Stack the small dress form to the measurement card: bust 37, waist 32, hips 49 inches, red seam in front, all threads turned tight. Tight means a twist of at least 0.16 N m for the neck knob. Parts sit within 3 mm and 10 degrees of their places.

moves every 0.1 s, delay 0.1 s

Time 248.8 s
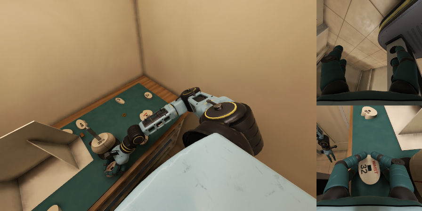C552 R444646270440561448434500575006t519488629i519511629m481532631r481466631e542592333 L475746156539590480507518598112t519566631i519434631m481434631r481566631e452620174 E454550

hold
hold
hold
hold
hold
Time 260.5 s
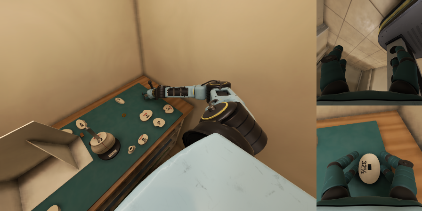C552 R479649402450562561578503562039t519473632i519528631m481533632r481467632e566582333 L475746156538590480507518598112t519566631i519434631m481434631r481566631e451620173 E454550

R500500499t500503499i500493499m500498499r500502499
Rt500500498i500497498m500492499r500509499
Rt500501498i500497498m500489499r500511498
R500498499t500502499
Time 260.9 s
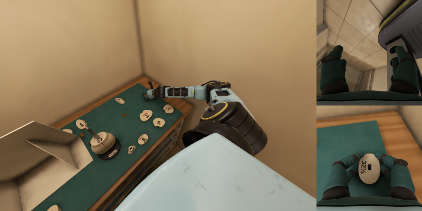C552 R479649402450562561579503562023t519480631i519519631m481533631r481467631e566582333 L475746156538590480507519598112t519566631i519434631m481434631r481566631e451620173 E454550

R500495499
R500491499
R500488499
R500486499
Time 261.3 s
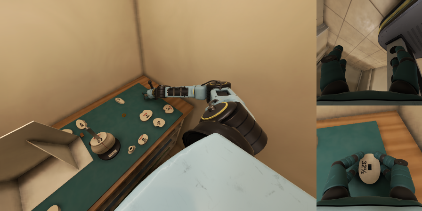C552 R479648401450562561579503562019t519482630i519517629m481532631r481468631e566581333 L475745155538590480507519598112t519566631i519434631m481434631r481566631e451620173 E454550

R501486499
R500489499
hold
hold
